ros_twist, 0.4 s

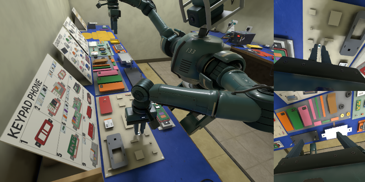R 433 -348 280, 0 0 -100, 0 -100 0, 110. L 446 277 25, 0 -1 -100, 100 -6 0, 13. Base. Camera 580 596 480, -27 -76 -59, -95 30 5

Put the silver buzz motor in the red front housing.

right_twist: {linear: {x: 0.000, y: 0.000, z: 0.000}, angular: {x: 0.00, y: 0.00, z: 0.00}}
right_gripper: {position: 0.110}
left_twist: {linear: {x: 0.000, y: 0.000, z: -0.026}, angular: {x: 0.00, y: 0.00, z: 0.02}}
left_gripper: {position: 0.013}
cmd_vel: {linear: {x: 0.000, y: 0.000}, angular: {z: 0.000}}
